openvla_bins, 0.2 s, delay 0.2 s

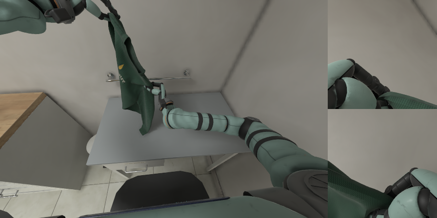R -78 -109 487, -91 -37 20, 41 -78 46, 0, tips 12 32 105, 18 39 104, 2 39 106. L -147 -282 333, 61 5 79, -24 96 12, 0, tips 12 -31 105, 18 -41 105, 3 -38 105. Base. Head -6 49. Camera 882, 0 -64 -77

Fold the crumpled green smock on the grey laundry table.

135 122 128 141 127 120 0 128 128 128 128 128 128 128 128 128 127 129 131 128 128 128 0 128 128 128 128 128 128 128 128 128 128 128 128 128 128
